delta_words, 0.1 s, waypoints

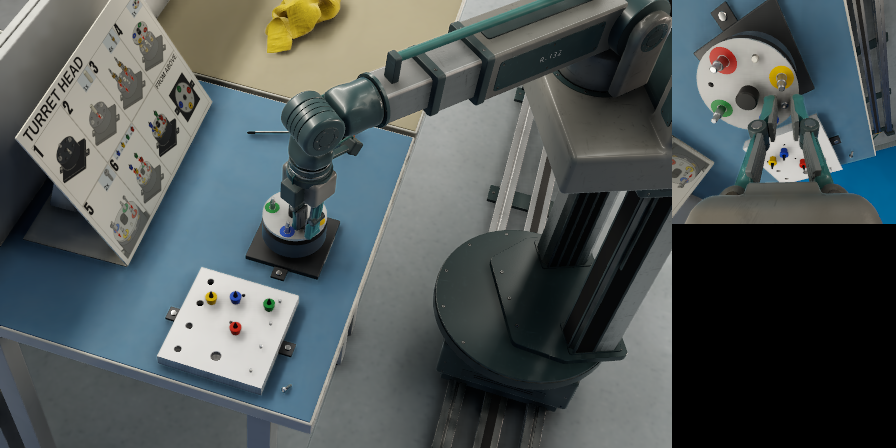R 32 1175 946, 0 100 0, 73 0 -68, 14. Camera 2065, 5 78 63, 100 -7 0

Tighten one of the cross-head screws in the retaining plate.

R right 0 ccw 44
